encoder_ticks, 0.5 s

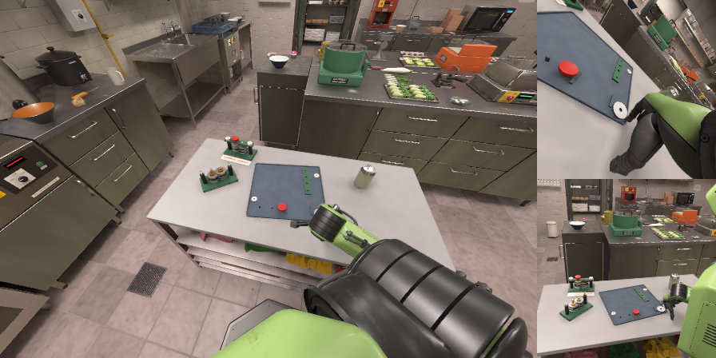R joints -24 42 143 -108 65, 283 -349 47, -17 -13 -98, 68 -73 -2, 49, tips 15 3 125, 15 91 126, 6 44 74, -10 41 66. Torso joints 578. Head -28 49. Camera 119 -38 633, 58 -31 -75, -48 -88 0
1771,2524,3676,822,2782,49,15,3,125,15,91,126,6,44,74,-10,41,66,578,1725,2600

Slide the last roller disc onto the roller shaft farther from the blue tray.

1730,2550,3674,874,2796,49,16,3,125,16,91,126,6,43,73,-10,41,66,578,1726,2600
